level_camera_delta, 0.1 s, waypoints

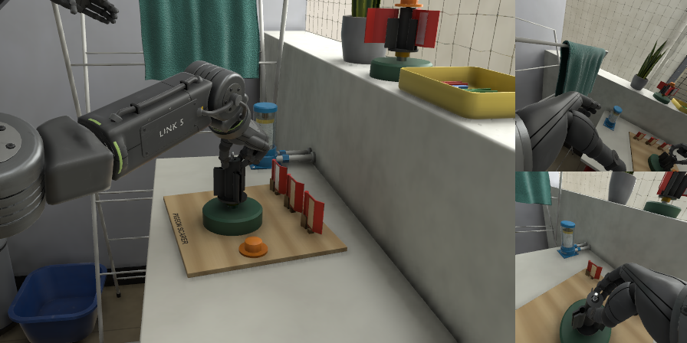R -34 278 749, -27 89 37, 81 0 59, 19, tips 14 21 104, 20 53 106, 5 52 105, -8 35 47, -18 35 43. L -361 49 1076, 63 51 -59, -66 -5 -75, 81, tips 13 10 103, 18 -89 104, 3 -89 105, -11 -90 102, -24 -88 86. Base. Camera 1257, 1 37 93, 100 -1 0

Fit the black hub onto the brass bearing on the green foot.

R500500500500500500486t500509498i500494498m500497499r500500500l501499501 L501500499500500500500 B500500499
